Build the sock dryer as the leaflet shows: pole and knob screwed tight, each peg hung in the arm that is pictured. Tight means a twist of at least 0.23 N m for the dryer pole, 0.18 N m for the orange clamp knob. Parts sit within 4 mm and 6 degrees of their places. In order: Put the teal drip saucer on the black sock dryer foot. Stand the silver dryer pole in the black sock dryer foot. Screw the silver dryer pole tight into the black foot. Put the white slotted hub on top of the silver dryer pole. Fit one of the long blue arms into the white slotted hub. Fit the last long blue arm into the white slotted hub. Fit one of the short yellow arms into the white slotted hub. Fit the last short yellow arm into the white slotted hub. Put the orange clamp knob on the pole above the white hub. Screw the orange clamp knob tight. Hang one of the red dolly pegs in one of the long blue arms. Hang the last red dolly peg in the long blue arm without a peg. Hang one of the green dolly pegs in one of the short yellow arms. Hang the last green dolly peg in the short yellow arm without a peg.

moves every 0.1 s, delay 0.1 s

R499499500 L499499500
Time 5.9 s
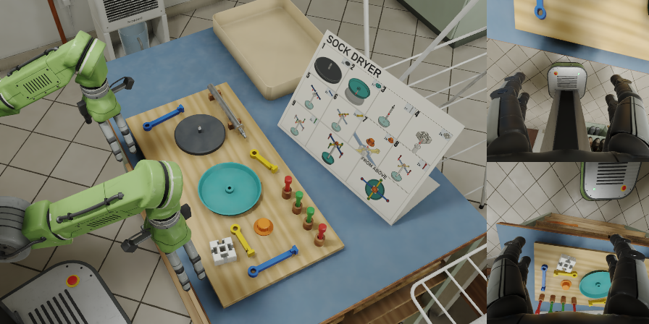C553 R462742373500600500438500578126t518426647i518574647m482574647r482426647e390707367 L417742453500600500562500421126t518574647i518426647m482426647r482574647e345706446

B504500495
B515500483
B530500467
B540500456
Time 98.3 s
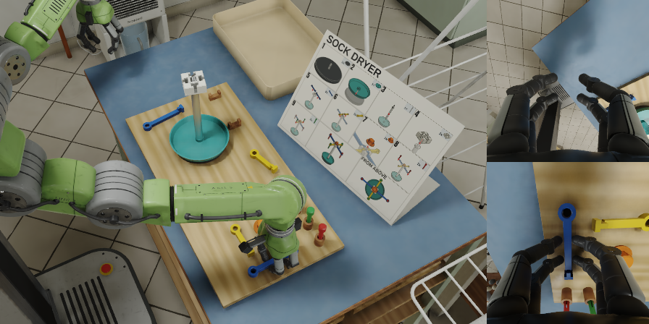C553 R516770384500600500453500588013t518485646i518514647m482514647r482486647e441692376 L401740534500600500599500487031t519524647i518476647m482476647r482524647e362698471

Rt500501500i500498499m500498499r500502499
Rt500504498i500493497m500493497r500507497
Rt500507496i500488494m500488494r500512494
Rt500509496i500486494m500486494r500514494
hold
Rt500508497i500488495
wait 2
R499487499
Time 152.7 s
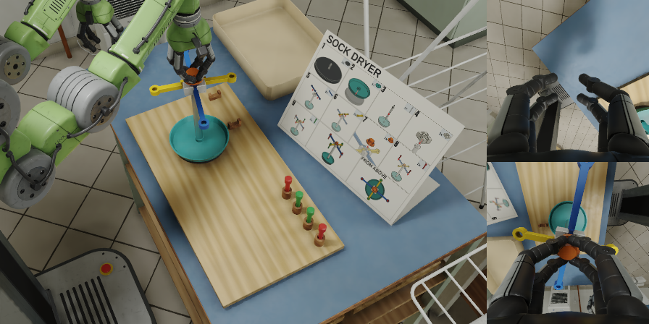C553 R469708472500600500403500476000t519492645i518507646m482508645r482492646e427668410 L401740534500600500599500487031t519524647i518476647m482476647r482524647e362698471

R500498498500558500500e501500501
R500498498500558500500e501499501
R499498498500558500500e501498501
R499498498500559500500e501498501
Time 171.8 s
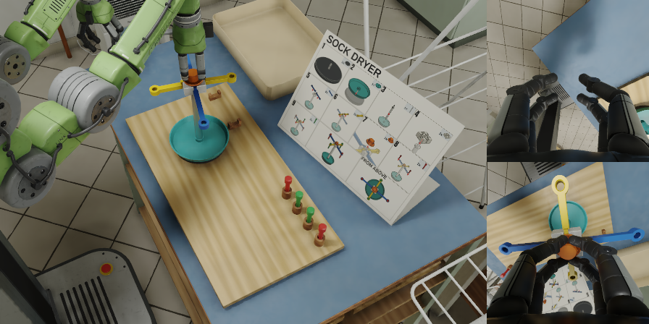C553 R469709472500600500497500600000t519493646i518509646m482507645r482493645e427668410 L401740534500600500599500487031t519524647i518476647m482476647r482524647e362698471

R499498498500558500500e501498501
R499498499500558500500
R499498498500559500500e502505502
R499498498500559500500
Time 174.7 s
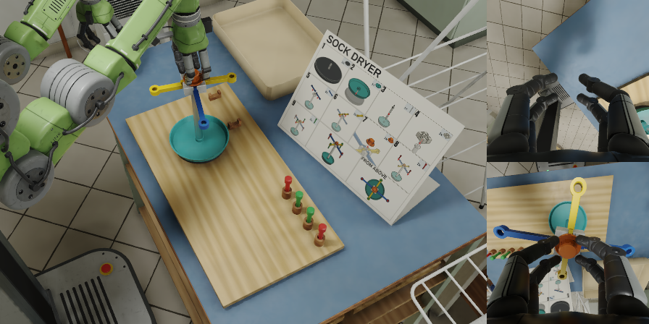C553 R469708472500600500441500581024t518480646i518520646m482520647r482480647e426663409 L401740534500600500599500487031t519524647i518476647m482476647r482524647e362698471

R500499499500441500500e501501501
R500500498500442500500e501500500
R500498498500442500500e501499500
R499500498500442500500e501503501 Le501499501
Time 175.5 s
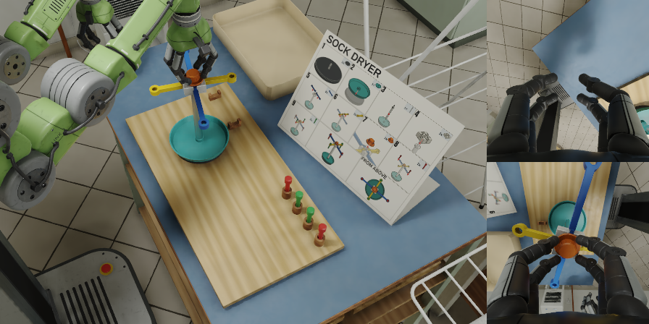C553 R469708472499600500420500440024t518480646i518520646m482520647r482480647e426662409 L401740534500600500599500487031t519524647i518476647m482476647r482524647e362698471

R500499498500465499500
R499499499500486500500
hold
hold
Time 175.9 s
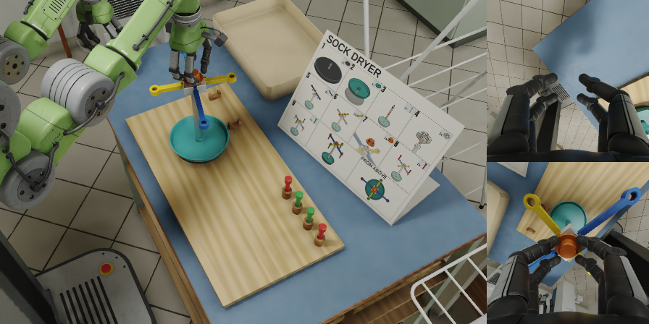C553 R469708472500600500460500408024t518480646i518520646m482520647r482480647e426662409 L401740534500600500599500487031t519524647i518476647m482476647r482524647e362698471

Rt500502500i500497500m500497500r500503500
R499500498t500504500i500495500m500495500r500506500
R499501498500501500500t500504500
R500502498t500504500i500495500m500495500r500506500
R500502498501502500500t500504500i500495500m500495500r500506500
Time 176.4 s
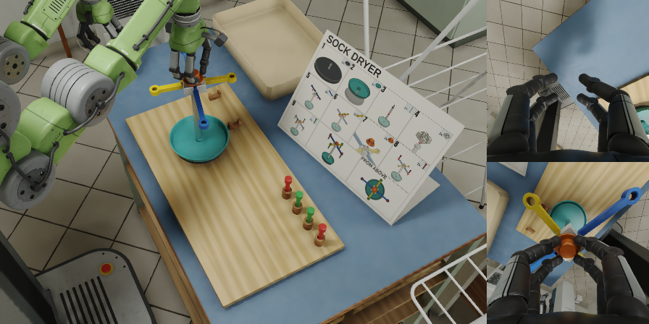C553 R469708472500600500460500409017t518483646i518516647m482516647r482484647e426662409 L401740534500600500599500487031t519524647i518476647m482476647r482524647e362698471

R500501498501503500500t500504500i500495500m500495500r500506500
R499500499500507500500t500504500i500495500m500495500r500506500
R499501498500525500500t500505500i500499500m500499500r500501499
R499504498500544500500t500502499i500495498m500496498r500505498
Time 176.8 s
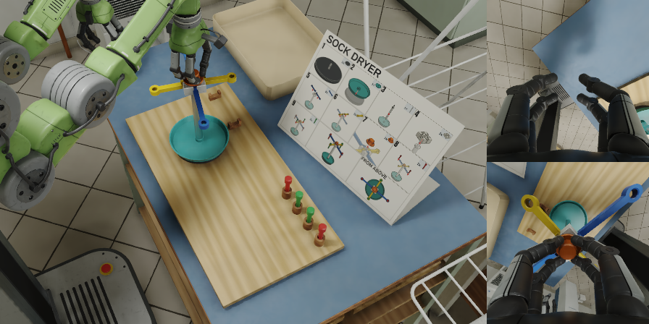C553 R469709472500600501455500411009t518487647i518512647m482511647r482489647e426663409 L401740534500600500599500487031t519524647i518476647m482476647r482524647e362698471

R499505498500555500500t500506497i500490495m500490495r500511495
R499505498499557500500t500509495i500485493m500484492r500517492
R499505498500557501500t500510495
R499505498500557501500t500509496m500486494
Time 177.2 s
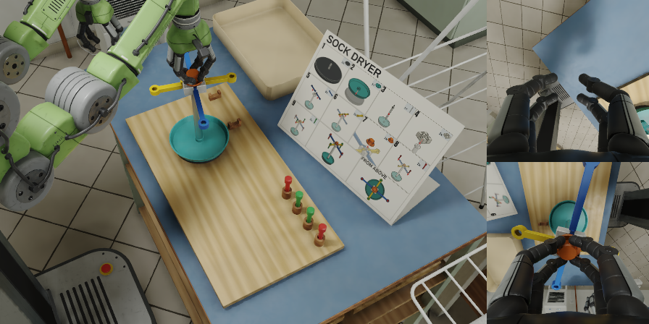C553 R469709472501600501408501461003t519490646i518509645m482509645r482492646e427668410 L401740534500600500599500487031t519524647i518476647m482476647r482524647e362698471

R499506498500557501500
R499506498500557501500
R499506498500557501500
R499506498500558501500
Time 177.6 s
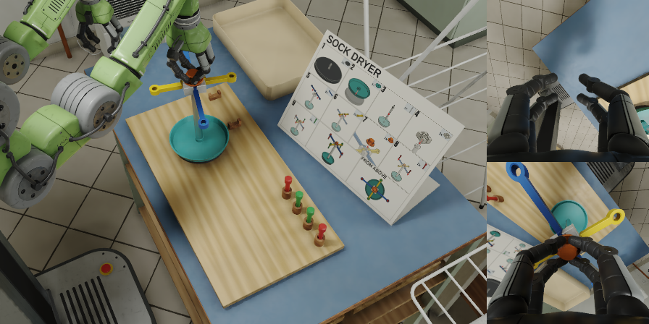C553 R469710472501600501409501540002t519490645i518508645m482508645r482493645e427673411 L401740534500600500599500487031t519524647i518476647m482476647r482524647e362698471

R499506498500558501500
R499505498500557501500
R499505498500557501500
R499505498500554500500
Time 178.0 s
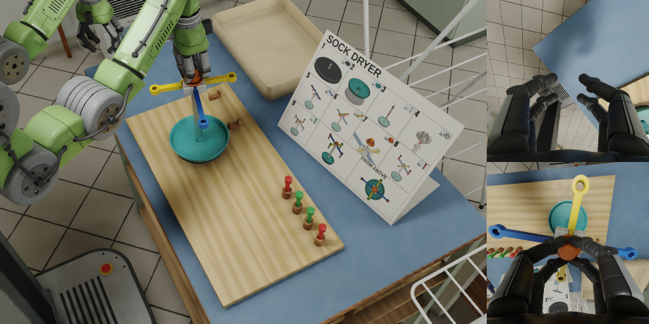C553 R469710472501600500477500597002t519491645i518508645m482508645r482493645e428675413 L401740534500600500599500487031t519524647i518476647m482476647r482524647e362698471

R499505498500535500500
hold
hold
R499505499500501500500
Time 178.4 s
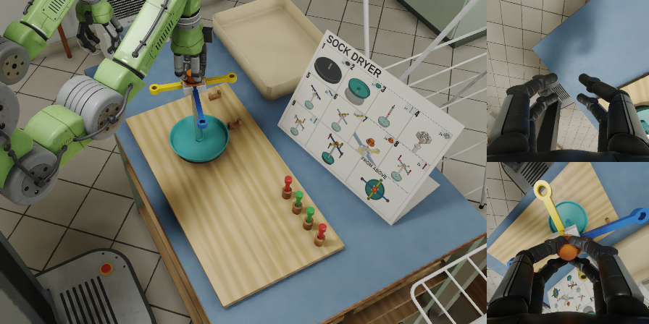C553 R469710472501600500517500599002t519490645i518508645m482508645r482493645e428675413 L401740534500600500599500487031t519524647i518476647m482476647r482524647e362698471

hold
hold
R499505499500502500500
R499505499500514501500
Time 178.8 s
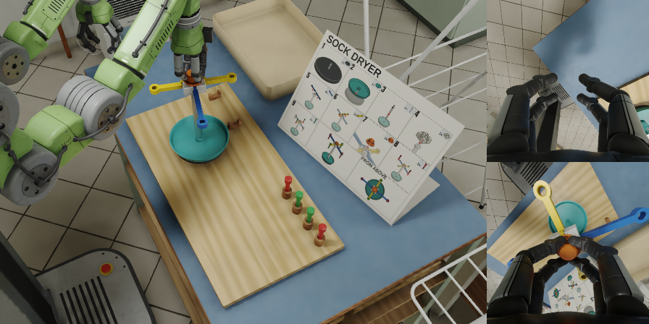C553 R469710472501600500518500598002t519490645i518508645m482508645r482493645e428675413 L401740534500600500599500487031t519524647i518476647m482476647r482524647e362698471

R499506498500527501500
R499505498500534501500
R499505498500533500500
R499505498500522500500
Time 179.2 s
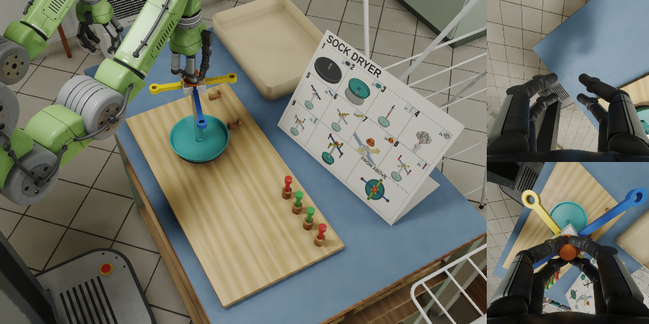C553 R469710472500600500551500586001t519490645i518507645m482508645r482494645e429675412 L401740534500600500599500487031t519524647i518476647m482476647r482524647e362698471

hold
hold
hold
R500500499500500500500
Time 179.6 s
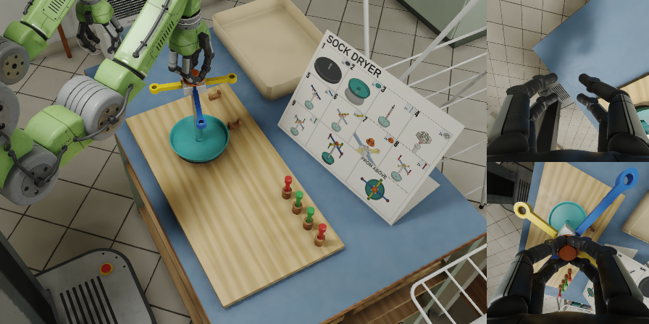C553 R469710472500600500561500579001t518490645i518507645m482508645r482494645e428675412 L401740534500600500599500487031t519524647i518476647m482476647r482524647e362698471

hold
hold
hold
R500499499500500500500i500488494m500486494
hold
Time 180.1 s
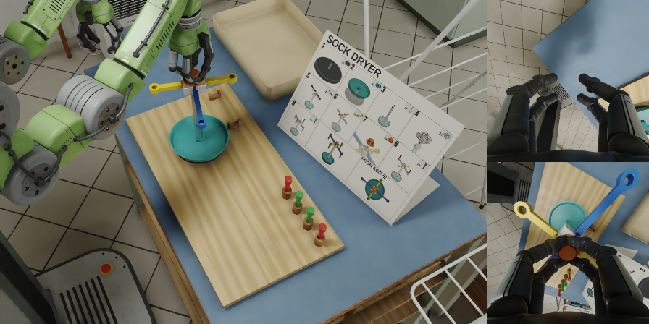C553 R469710472500600500560500580000t519490645i518507645m482508645r482494645e428675412 L401740534500600500599500487031t519524647i518476647m482476647r482524647e362698471

hold
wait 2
R499503498501498500500t500507497i500490495m500489495r500511495
R499505498501494500500t500499499i500500498m500498498r500501498
R499506498500491500500t500491501i500511501m500509501r500489501e498499498 Le500501501
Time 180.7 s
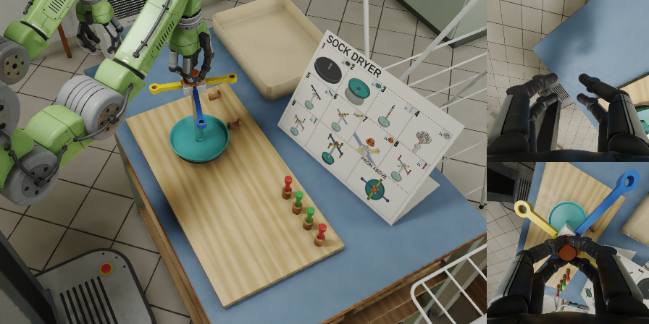C553 R469710472500600501558500581000t519491645i518507645m482508645r482494645e428675412 L401740534500600500599500487031t519524647i518476647m482476647r482524647e362698471

R499504499499491500500t499488502i500514502m500513502r500485502e498494498 Le501502501
R499493499500494501500t499486503i500515503m500515503r500483503
R498482498t499488503i500514503m500514503r500485503
R499475498t500495501i500507501m500507501r500493501
